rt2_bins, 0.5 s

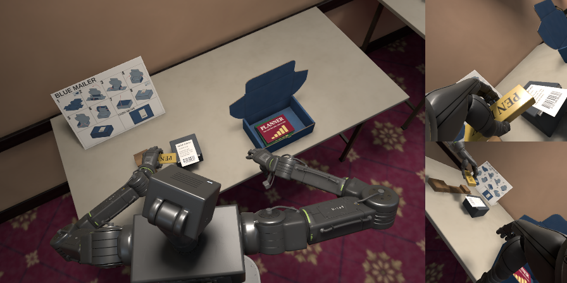R 401 -228 932, 14 10 -99, 81 56 17, 81, tips 12 -11 103, 18 90 104, 3 90 105, -11 91 102, -23 88 86. L 492 153 912, 42 -16 -89, -90 6 -44, 34, tips 13 -11 104, 18 -58 105, 3 -58 105, -10 -57 102, -23 -75 92. Base. Camera -150 -118 2112, 50 4 -87, -7 -99 -9

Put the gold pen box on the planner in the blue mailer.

0 128 128 128 127 128 128 0 128 128 128 128 128 128 128 128 128 128 128 128 128 128 128 128 128 128 128 128 128 194 128 128 128 128 128 128 128 128 128 128 128 128 128 128 128 130 79 137
